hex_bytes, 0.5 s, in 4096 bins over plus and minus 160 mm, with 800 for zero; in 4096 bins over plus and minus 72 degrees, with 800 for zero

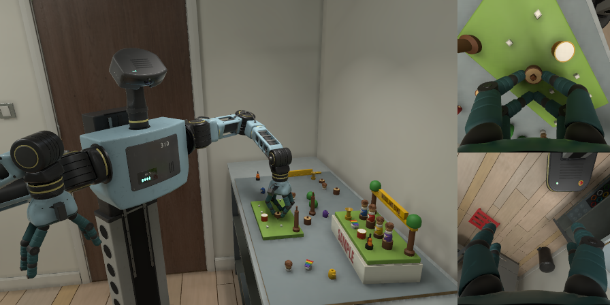R -366 382 565, 0 100 0, 65 0 76, 112, tips 19 -66 131, 19 66 131, -19 66 131, -19 -66 131. L 172 598 1097, 0 100 0, -82 0 57, 21, tips 18 18 130, 19 -19 131, -19 -6 126, -19 6 126. Base. Camera 652, -1 30 95, 100 5 0

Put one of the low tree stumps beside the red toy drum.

80080080080080080000080080080080080080080080080080080080080780985D7FD7FF794F02800800800800800800800800800800800800800800800
